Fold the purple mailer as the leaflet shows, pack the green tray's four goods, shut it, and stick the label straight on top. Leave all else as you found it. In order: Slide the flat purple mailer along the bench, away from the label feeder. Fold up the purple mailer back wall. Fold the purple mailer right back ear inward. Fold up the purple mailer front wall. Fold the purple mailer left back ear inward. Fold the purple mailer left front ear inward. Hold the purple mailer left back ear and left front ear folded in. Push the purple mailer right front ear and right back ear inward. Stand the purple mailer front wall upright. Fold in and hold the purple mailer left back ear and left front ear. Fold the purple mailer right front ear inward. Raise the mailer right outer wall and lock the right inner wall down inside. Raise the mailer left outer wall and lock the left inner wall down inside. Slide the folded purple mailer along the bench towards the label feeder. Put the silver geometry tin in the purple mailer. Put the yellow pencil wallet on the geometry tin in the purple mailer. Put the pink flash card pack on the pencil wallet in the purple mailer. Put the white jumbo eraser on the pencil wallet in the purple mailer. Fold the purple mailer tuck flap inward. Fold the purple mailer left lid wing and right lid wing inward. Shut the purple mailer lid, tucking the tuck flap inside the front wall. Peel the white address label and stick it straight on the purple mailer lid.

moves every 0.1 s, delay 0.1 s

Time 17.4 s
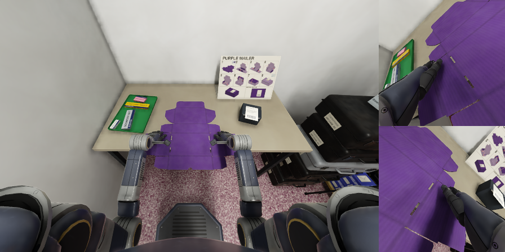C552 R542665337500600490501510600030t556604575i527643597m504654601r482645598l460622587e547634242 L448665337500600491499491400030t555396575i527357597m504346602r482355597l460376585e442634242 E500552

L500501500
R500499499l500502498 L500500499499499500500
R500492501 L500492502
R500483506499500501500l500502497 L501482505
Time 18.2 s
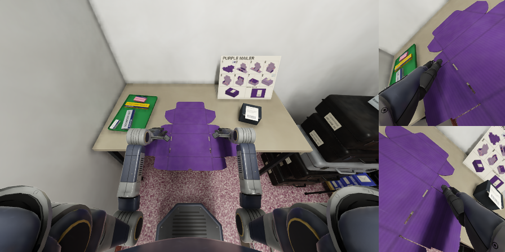C552 R542657341489598486505514599029t556604575i527643597m505652604r482645598l460624584e547633253 L452654338500600491492491401029t555396575i527357597m504348603r482355597l460376585e442634248 E500552

R505482515495508514500l500499501 L536493495501516500500m500499499
R504482515495507513500 L536494495501516499500
R504482515495507513500l500499501 L536494495502517499500
R503482514495508514500 L536494495502517499500
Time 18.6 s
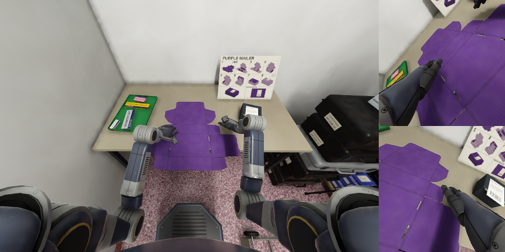C552 R543649348468593481512524596030t556604575i527643597m504653602r482645598l460623585e548630266 L467651336498600493468492406030t555396575i527357597m504346602r482355597l460376585e442633250 E500552

R504483514496508514500 L536494494501517499500
R504483514496508513500 L534494494501515499500
R504483514495508513500 L522496496501510499500
R503484513495507512500
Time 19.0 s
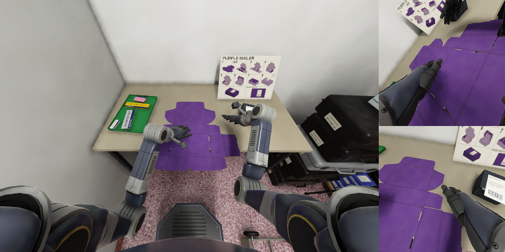C552 R544641355447582480518534592030t556604575i527643597m504653602r482645598l460623585e549626276 L482648334497600495446495416030t555396575i527357597m504346602r482355597l460376585e443633254 E500552

R501489508497504508500 L500500499
R500495502
hold
hold
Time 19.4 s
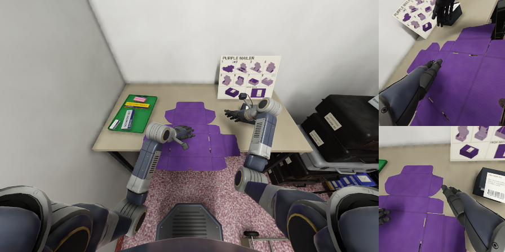C552 R544637358438576479519540590030t556604575i527643597m504653602r482645598l460623585e550624279 L483648334497600495445495417030t555396575i527357597m504346602r482355597l460376585e443633253 E500552

hold
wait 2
R499500500 L499500500
hold
R500500499 L499500499
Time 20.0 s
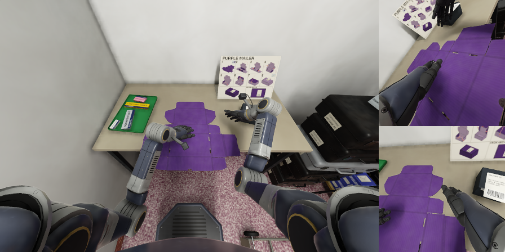C552 R544638358438576479519539590030t556604575i527643597m504653602r482645598l460623585e550624279 L483649334498600495445495417030t555396575i527357597m504346602r482355597l460376585e443633254 E500552

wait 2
Lt502501500i499501501l500499498
R499499499 Lt517516510i498508510m500506506r500501502
Lt522545528i496519519m500518515r502510510l501501502
Lt503573543i496529522m500533520r503516514l505507508
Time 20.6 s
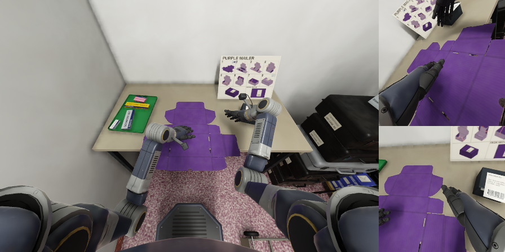C552 R544638358438576480519539590030t556604575i527643597m504653602r482645598l460623585e550624279 L483648334498600495445495417039t572413586i525365607m504354609r483358601l461378586e443633253 E500552

Lt461588540i496527517m500533516r504526518l508510511
Lt441573521i498518509m500527508r503520512l509512511
Lr502516508l506512509
Lt478519497i500503501r501512504
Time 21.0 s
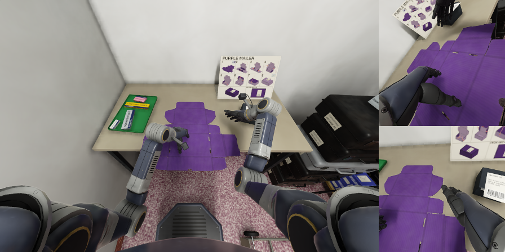C552 R544638358438576480519539590030t556604575i527643597m504653602r482645598l460623585e550624279 L483648334498600495445495417096t523506625i521394624m505392625r487385619l470391599e443633253 E500552

Lt492507498
Rt502499500i500499501 Ll501501501
Rt517484510i499492509m500495506r500498502 Ll501501501
Rt522455528i497484516m500483515r502490509l501497503 Li500497499l501500500
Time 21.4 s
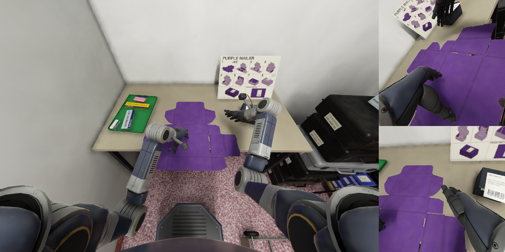C552 R544638358438576480519539590031t561600576i526641600m504652603r482644598l460623585e550624279 L483648334498600495445495417096t515512623i521397625m505393625r487393621l471395602e443633253 E500552

Rt502427543i495469523m500469520r503484514l504495507
Rt460412540i496476516m500466516r504469519l508488512
Rt442427521i498483509m500472508r503475514l509487512
Rt454459505i499491504r502482508l506491508
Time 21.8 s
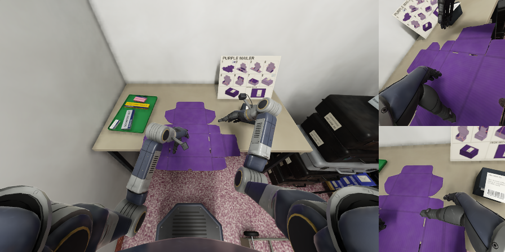C552 R544638358438576480519539590091t539507626i521611622m504613625r487614619l468612597e550624279 L483648334498600495445495417096t515513623i521394624m505393625r487393621l472397603e443633253 E500552

Rt478481497l503497503
Rt492493498l502496503
R500500502499502502500t497507500i500492502m500492500r500492500l502492505 L500505499t500491502i500505501m499506500r500505500l500505502
R501500508497505508500t498511501i500488501m500487500r500487500l502489506 L500518499
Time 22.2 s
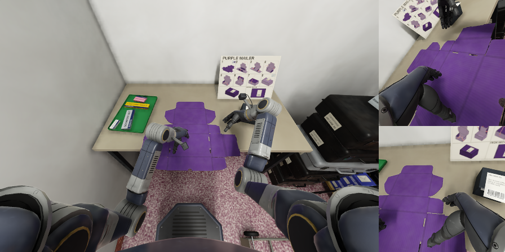C552 R544638358437575480519540590096t516491624i521604625m504605625r487605622l472604602e550624279 L483649334498600495445495417096t515510623i521396625m504395625r487395622l473399604e443633253 E500552

R502501513496507513500t499514501i500487501m500488500r500488500 L499527499t500493501i500504501r500505500
R503502515495508515500t500512500i500489500m500488500r500488500l500492504 L499525499m500505500r500505500
R503501516495509515500t500501500i500499500m500499500r500494500l500494503 L499518499l499497499
R502501515495509514500t500511500i500494500m500496500r500494500l500493502 L499512497i500497498r500503500
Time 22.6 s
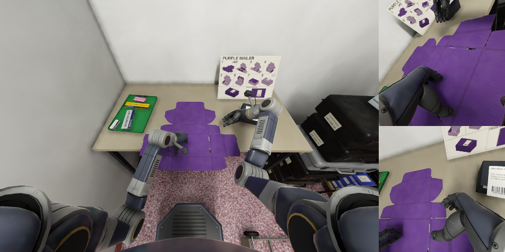C552 R545638365421558483520551584070t515505625i521590626m504590625r488590621l472593608e551621284 L483660334498600495445495417085t515503625i521404627m504402625r488402622l473405607e442634248 E500552

R502501515495508514500t500504500i500496500m500495500r500495500l500496501 L497510495i500497498
R502501515495508515500t500503500m500495500l500497500 L496513493i500496498
R501502513495508512500t500500499m500499500 L496515493t500497500i500493498m500503501
R500501507497504506500t501514499i500493500m500497500 L496514494t500490501i500498499m500505501
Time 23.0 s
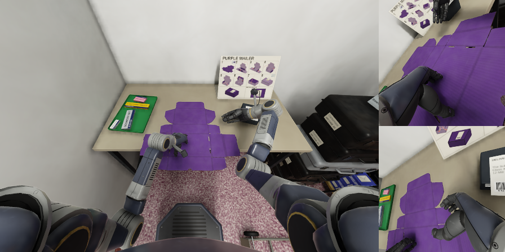C552 R545638372409539489517561577062t515510625i521586626m504587625r488585621l473584611e552617289 L482661334499600500445499416087t515503625i521402627m504399624r488403621l472402606e441634246 E500552

Rt500501500i500500499m500499500 Lt500482501i500504501m500509502
Rt500496500i500500499m500498500l500499500 L497513495t500481501i500505501
Ri500502500l499503499 Lt500483501
R499500502499502502500 L497514495499500503500t500488501
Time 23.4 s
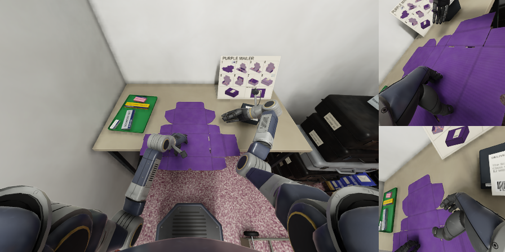C552 R545638373408538490517562577059t515511624i521584625m504585625r488585621l474581611e552617290 L482661334499600499445499416079t515495625i521403627m504399624r488403621l472402606e441634246 E500552

R500501507498505507500 L497515494507500502500t501491500i500502500m501509501
R501501511496507511500l499505498 L497516492513500501500t500492500
R502502512495507513500 L496517492515500501500t500492500m500507501
R502502513495507513500 L496517493516500502500t500495500m500506501
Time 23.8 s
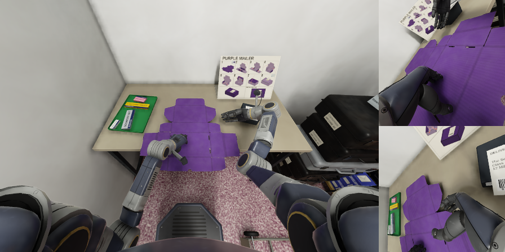C552 R546638377403524496514568572060t515510624i521584625m504584625r488585621l473583611e553615292 L482661334499598519445515418078t515495625i521404627m504401624r488403621l472402606e439634235 E500552

R501502513495508513500 L496518494516499502500t500498500i500499499m500505501
R500501511496507511500 L496518495516499501500t500501500i500497499m500504501
R500501506 L495519496516500501500t500502500m500503501
L496518497514500501500t501503500i500496499
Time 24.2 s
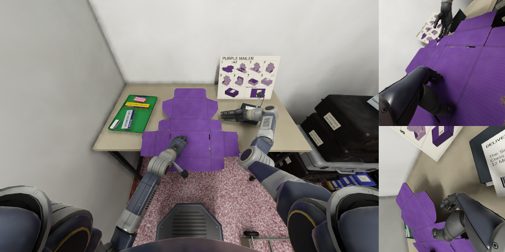C552 R546638382400509504509574567060t515509624i521584625m504584625r488585621l473583611e555612295 L482661334498589545445537425078t515496625i521404627m504402624r488403621l472402606e436631221 E500552

R499500501500501500500 Lt501504500
L496516501500500501500t501505500
L496516502t501506500i500497499m500503501
hold
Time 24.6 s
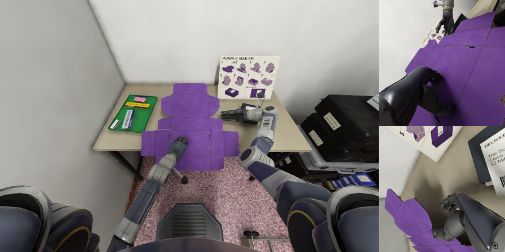C552 R546638382400508505509574567060t515509624i521584625m504584625r488585621l473583611e554613295 L482661333499585552445543428079t514496625i521403627m504401624r488403621l472402606e436630218 E500552

Lt501505500
R499501502 Lt501501500i500498499m500503501
R499502503 Lt501498500i501500500m501504501
Lt501496500i500501500m501505501
R499501503
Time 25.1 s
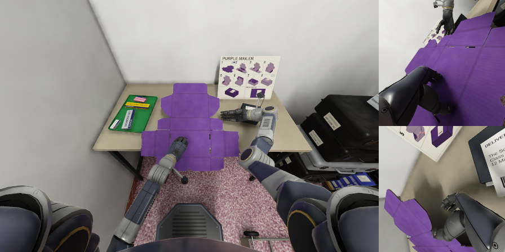C552 R546639382400508505509574567060t515509624i521584625m504584625r488585621l473583611e555612295 L482661333499585552445543428078t515495625i521404627m504401624r488403621l472402606e436630218 E500552

Lt501498500i500499499
Lt501501500m500504501
Lt501503500i500497499m500503501
R487501501 Lt501504500i500496499
R469501501 Lt501505500
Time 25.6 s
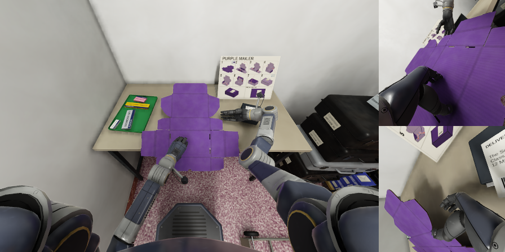C552 R546638383400508505510574567060t515509624i521584625m504584625r488585621l473583611e554613295 L482661333499585552445543428078t514496625i520404627m504401624r488403621l472402606e436630218 E500552

R459500502
R458500502t500502500i500499500m500498500r500498500l499506498
R470494497503499499500t500505500i500498500m500499500r500497500l499501498 L496516502496499501500
R487485492507497499500t500501500i500499500r500498500l499499499 L496516503494499501500t501503500i501498499
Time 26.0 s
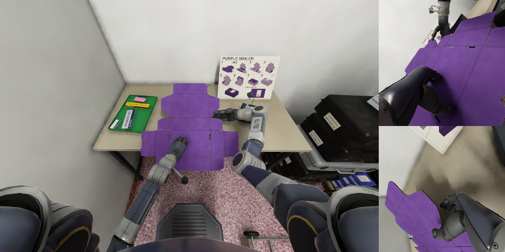C552 R530638383400509504509573567058t515510624i521584625m504584625r488584621l473585610e545617290 L482661333499586552445543428079t514495625i520403627m504401624r488403621l472402606e436630219 E500552

R498486492509495498500t500504500i500495500m500495500r500496500l499500499 L496515503490500502500t501501500i501499499m500504501
R501495496510494497500t500507500i500496500m500498500r500495500l500496499 L496515504485500502500
R500501497511493497500t501517498i500491499m500496499 L496514504481500501500t501501500
R499502495511493497500t501525495i500487499m500495499l500497500 L496514503480499501500
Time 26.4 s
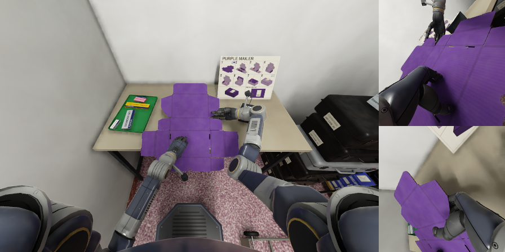C552 R528634379401512499507562578049t515517624i521582625m505580625r488579621l473581609e545619289 L482661334499592540445533423078t515495625i521404627m504401624r488403621l472402606e437632226 E500552

R499502492511493495500t501522494i500486498m500495499 L496514502480499502500t500502500
R499502488512492494500t501517495i499486498m500495499 L496514501480500502500
R498503484514493494500t501504499i499491499m500498500 L496514500481500502500
R497502482515495493500t501503499i500492499m500498500 L496514499483499502500t501501500
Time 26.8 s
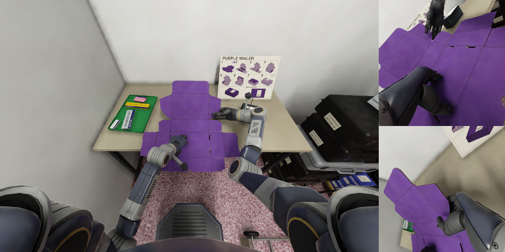C552 R529635375403521491502547588015t517543618i521572624m505574624r488578621l472580609e545621285 L482661334499598518445514418078t514496625i521404627m504402624r488403621l472402606e439634237 E500552

R496500479515496492500t500499500i500494499m499500500 L496514498487499502500t501500500
R496497477516496491500t500508498i500485497m500490499r500491500l500491500 Li500498499
R495496475516497491500t500505499i499488498r500489500l500489500 L496514495
R496497474516498491500t498480506i500502501m500498501r500493500l500493500 Lt501501500i500497499
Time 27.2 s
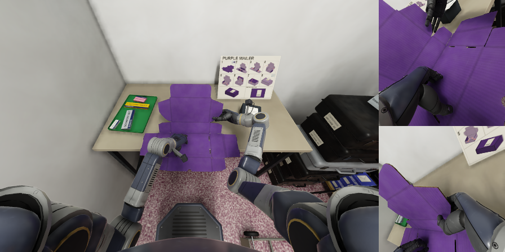C552 R528634366406534493502524597005t517547618i521564623m504568624r488573622l472574609e543627274 L482661334499600506445505417078t514496625i521404627m504402624r488403621l472402606e440634242 E500552

R496500473517498492500t498475507i500508502r500499500l500499500 Lt501502500
R496502473518499493500i500508502r500502500l500502500 Lt501503500i500497499m500503501
R496505472518499495500t499493501 Lt501504500i500496499
R497507472518499497500i500501501m500499501
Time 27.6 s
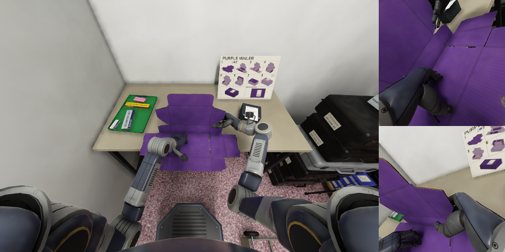C552 R528634356411546503502498600032t515524624i521571626m504571625r488570622l472571609e542632258 L482661334498600506445504417078t514496625i521404627m504401624r488403621l472402606e440634242 E500552

R498510473518499499500t500501500i500499500
R498512476518500500500i500498499r500499500 Lt501502500i500499499
R498507490508500500500i500498499 Lt501499500i500500499m500504501
R498499508493499500500m499498500
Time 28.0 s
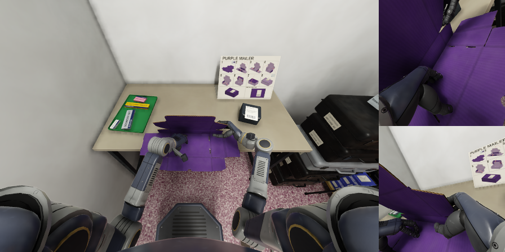C552 R527638346412545515502472596031t515524624i521570625m504571626r488571622l472572609e543634245 L482661334498600506445504417078t514495625i521403627m504401624r488403621l472402606e440634242 E500552

R498493520484499501500
R498493523482500501500m500498499 Lt501501500
R499495523482500502500m500498499 Lt501502500i500498499
R500496523483501504500 Lt501503500i500497499m500503501
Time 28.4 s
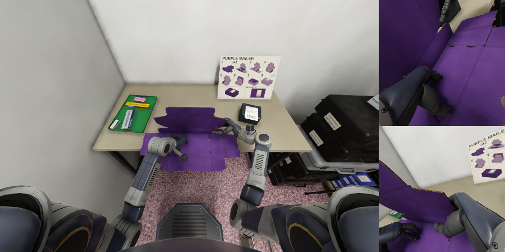C552 R527636354411546504501493600030t515524624i521570625m504569625r488570622l472572609e542632260 L482661334498600506445504416078t514496625i521404627m504401624r488403621l472402606e440634242 E500552

R501498523484501506500 L496514496494500501500t501504500i500496499
R501500522484501506500 L496514496490500501500t501505500
R503501522484501507500 L496514496490500501500
R505503521485502507500 Lt501504499i500498499
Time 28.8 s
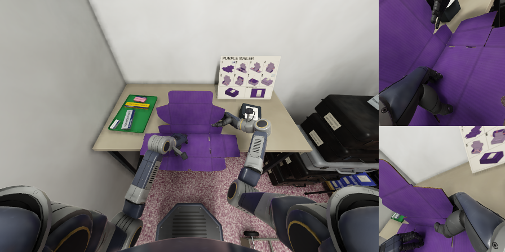C552 R528635363407537494501519598030t515524624i521570625m503569625r488570622l472572609e543627274 L482661334499600500445499417079t514495625i521403627m504401624r488403621l472402606e441634246 E500552

R507505520485503507500m501499500 Lt501498500i499500500m500505502
R509506520485503507500t500498500i500502500m501502500r500502500l500502500 L497513495t500491500i500503500m500506502
R515508519485504507500 Lt500492501
R522510517486505507500t500498500m500502500r500502500 Lt500495501i500502500
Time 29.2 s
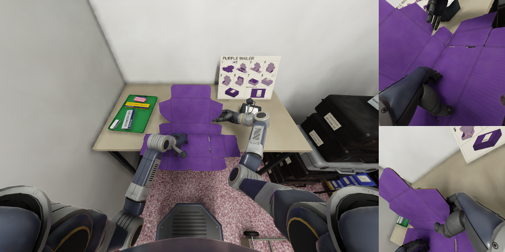C552 R531637372403524490501541591032t515523624i521571625m504570625r488571622l472573609e547621285 L482661334499600500445499417082t515497625i521401626m504400624r488403621l472402606e441634246 E500552

R532507511490504505500t500496500i500503500m500504500r500504500l500503500 Lt500498501i500501501m500505502
R541502503495503502500i500502500r500503500 Lt500501500i500500501
R532499498
R513499498500500500500 Lt500496500i500502500
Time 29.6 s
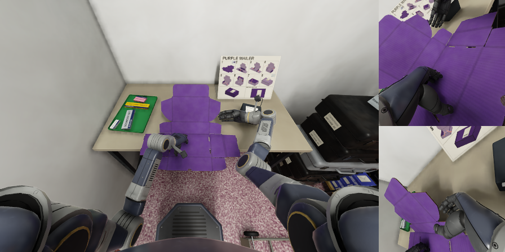C552 R546639376402517493503553585039t515520624i521574625m504574625r487575622l472576609e555616291 L482661334499600499445499417081t515497625i521402627m504400624r488403621l472402606e441634245 E500552

Lt501491501i500504501m500507502
Lt501490501
R499500501
Lt501489500i500504500
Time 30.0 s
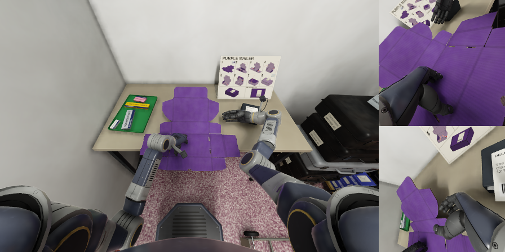C552 R548639376402517493502552585040t515519624i521574625m504574625r487575622l472576609e556615291 L482661334499600499445499417080t515497626i521403627m504400624r488403621l472402606e441634246 E500552

R500500500500499498500 Lt501485500i499507501m500509501
R499501499502496491500 Lt501486500m500508501
R498502499503494485500 Lt500492500i500505501m500507501
R497502499503493483500 Lt500498500i500502500m500506501
